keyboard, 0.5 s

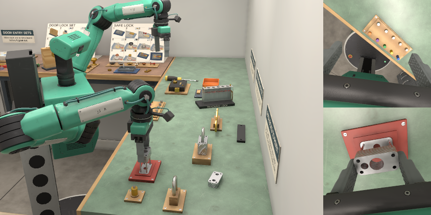R -72 544 955, 0 100 0, -18 0 -98, 64. L -7 344 1559, 0 100 0, 36 0 -93, 110. Base. Camera 615, -1 37 93, 100 2 0

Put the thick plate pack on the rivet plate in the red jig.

R> f9 x10
